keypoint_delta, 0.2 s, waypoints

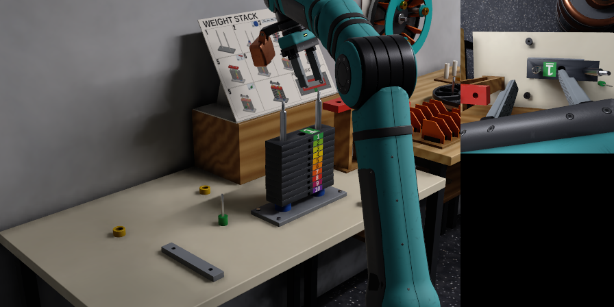R 191 395 1562, 31 93 -20, -56 1 -83, 68. Camera 719, -1 35 94, 100 3 0

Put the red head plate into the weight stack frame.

R546496537479512486437511527
